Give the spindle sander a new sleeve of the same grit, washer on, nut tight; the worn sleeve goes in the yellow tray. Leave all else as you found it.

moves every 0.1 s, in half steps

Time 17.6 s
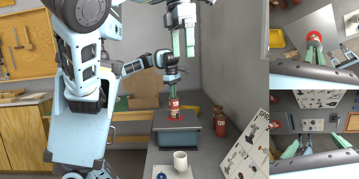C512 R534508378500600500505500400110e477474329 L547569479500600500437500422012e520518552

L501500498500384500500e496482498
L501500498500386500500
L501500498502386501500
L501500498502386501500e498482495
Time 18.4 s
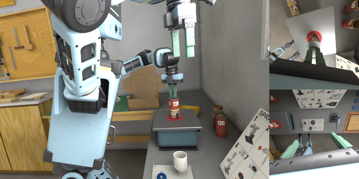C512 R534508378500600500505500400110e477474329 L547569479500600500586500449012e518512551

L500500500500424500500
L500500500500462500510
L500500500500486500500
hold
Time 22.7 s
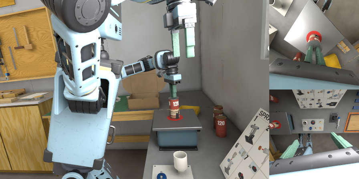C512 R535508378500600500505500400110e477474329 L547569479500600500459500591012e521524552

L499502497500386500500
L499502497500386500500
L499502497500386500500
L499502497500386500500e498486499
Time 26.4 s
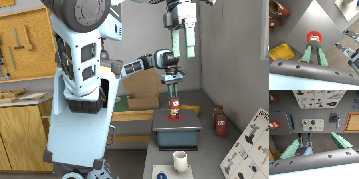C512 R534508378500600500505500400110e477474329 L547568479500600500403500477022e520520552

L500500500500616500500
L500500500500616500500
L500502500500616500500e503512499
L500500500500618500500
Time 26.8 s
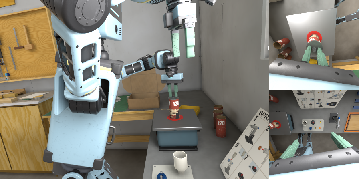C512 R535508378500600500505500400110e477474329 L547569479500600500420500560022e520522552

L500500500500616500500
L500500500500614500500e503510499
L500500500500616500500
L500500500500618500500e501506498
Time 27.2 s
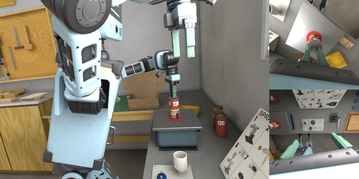C512 R535508378500600500505500400110e478474329 L547568479500600500495500600022e521525551

L500500500500616500500
L500500500500614500500
L500502500499606502478e503508499
L500500500500568500500
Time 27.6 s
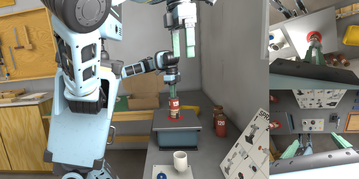C512 R535508378500600500505500400110e477474329 L547568479500600500568500574013e521526551

L500500500500526500500
hold
hold
hold
L500500500500452500500
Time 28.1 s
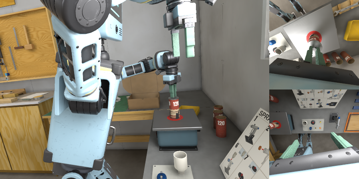C512 R535508378500600500505500400110e477474329 L547568479500600500571500570012e521526551

L500500500500404500500
L500500500500386500500e497488501
L500500500500386500500
L500500500500386500500
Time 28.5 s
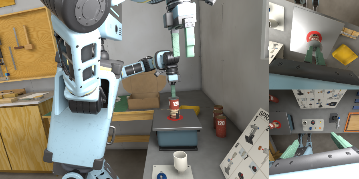C512 R534508378500600500505500400110e477474329 L547568479500600500501500600012e521525551

L500500500500386500500e498488499
L500500500500386500500
L501500498500386500500
L501500498502384501500e501490498
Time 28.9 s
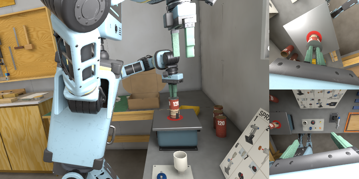C512 R534508378500600500505500400110e477474329 L547568479500600500425500566012e520523552

L501500498502386501500
L501500498501386498500e498484499
L501500498501386498500
L501500498500386500500
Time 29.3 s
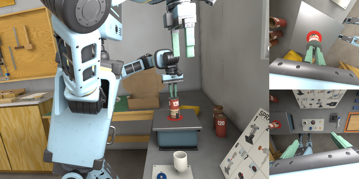C512 R534508378500600500505500400110e477474329 L547568479500600500401500486012e520520552

L501500498500384500500e498488499
L501500498500386500500
L501500498500386500500e496482498
L501500498500386500500
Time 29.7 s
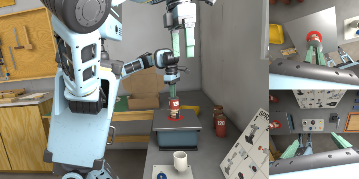C512 R534508378500600500505500400110e477474329 L547568479500600500446500416012e519517552

L501500498500386500500
L501500498502386501500
L501500498502386501500e497480496
L501500498500386500500
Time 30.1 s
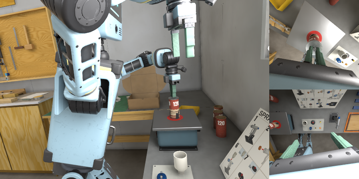C512 R534508378500600500505500400110e477474329 L547568479500600500529500404012e519514551

L501500498501386498500
L501500498501386498500
L501500498500392500500e495478497
L500500500500426500500
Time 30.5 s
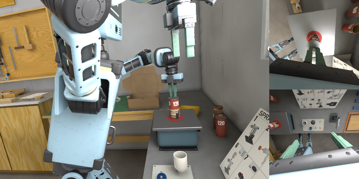C512 R534508378500600500505500400110e477474329 L547568479500600500590500457012e518511551

L500500500500462500510
L500500500500486500500
hold
L500500500
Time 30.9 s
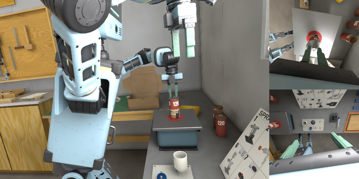C512 R534508378500600500505500400110e477474329 L547568479500600500596500474022e518510551

hold
hold
L500500500500548500500
L500500500500596500500
L500500500500614500500
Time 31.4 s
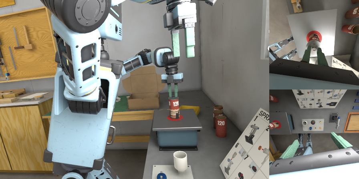C512 R534508378500600500505500400110e477474329 L547568479500600500582500442022e518512551

L500500500500616500500e503514504
L500500500500618500500
L500500500500616500500
L500500500500616500500e503512499
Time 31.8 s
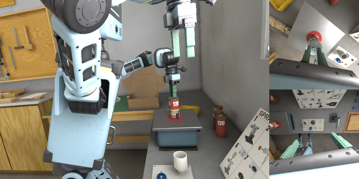C512 R534508378500600500505500400110e477474329 L547568479500600500508500400022e519516552

L500500500500616500500
L500500500500616500500
L500504500502616501500e504514500
L500500500500616500500
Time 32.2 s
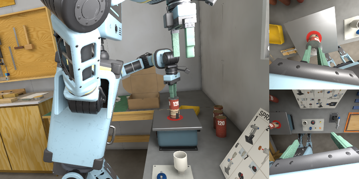C512 R535508378500600500505500400110e477474329 L547568479501600500429500430022e520518552

L500498500500616500500e503510499
L500498500500616500500
L500500500500616500500e503510499
L500502500500616500500
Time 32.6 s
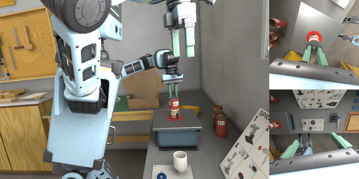C512 R534508378500600500505500400110e477474329 L547568479500600500400500509022e520521552

L500500500500616500500e501506498
L500500500500616500500
L500500500500616500500
L500504500501616503500
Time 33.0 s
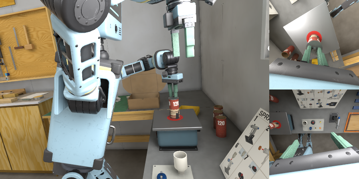C512 R534508378500600500505500400110e477474329 L547568479500600500443500582022e521523552

L502500501500616500500e503508499
L500500500500616500500
L500498500500616500500e500504500
L500498500500616500500
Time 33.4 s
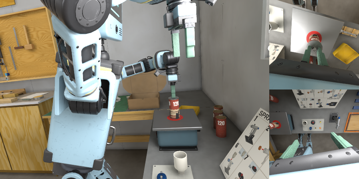C512 R534508378500600500505500400110e477474329 L547568479500600500527500596022e521525551

L500500500500608500478
L500504500499568502500
hold
hold
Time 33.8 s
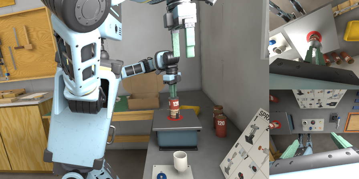C512 R535508378500600500505500400110e477474329 L547568479500600500571500570012e521527551

L500500500500500500500
hold
hold
L500500500500452500500e499492502
L500500500500402500500
